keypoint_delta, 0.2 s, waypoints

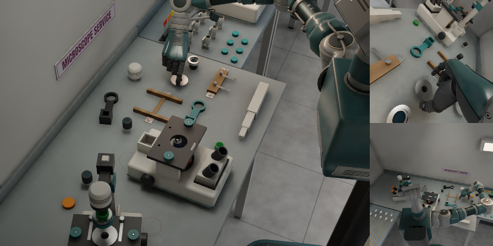R 40 1148 1271, 0 100 -4, -15 -4 -99, 48, tips 15 4 124, 15 90 125, 7 44 74, -10 40 66, -21 39 59. Base. Camera 1186, 4 73 68, 100 -5 0

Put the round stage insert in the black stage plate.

R500520499499499498500501509t500504500i500497500m500500500r500500500l500500500 B500500500
